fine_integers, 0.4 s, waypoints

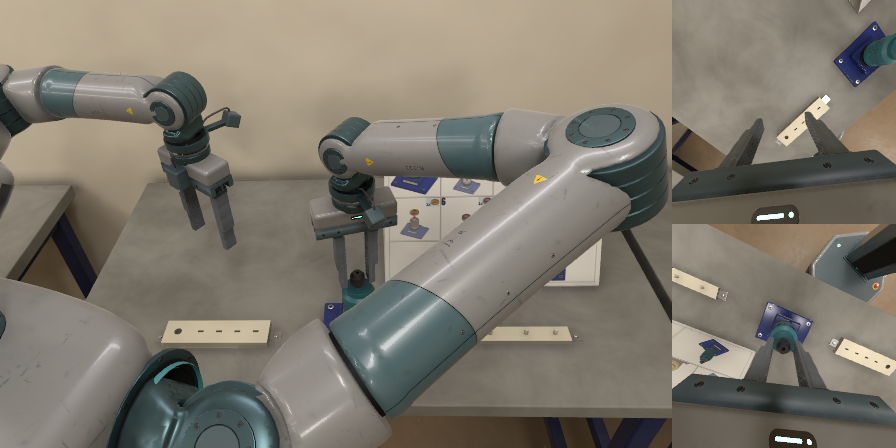R 500 -205 993, 0 0 -100, -52 86 0, 36. L 497 65 1037, 0 0 -100, -36 -93 0, 77. Base. Camera -98 -412 1654, 71 28 -65, 32 -94 -6
50017,-20489,99312,8429,-30244,67,3641,49683,6532,103750,-30895,5676,-20,7693,0,0,0

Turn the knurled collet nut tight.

49984,-20483,99238,22534,-21818,37,3641,49700,6529,103745,-30893,5675,-20,7693,-8,-7,-2
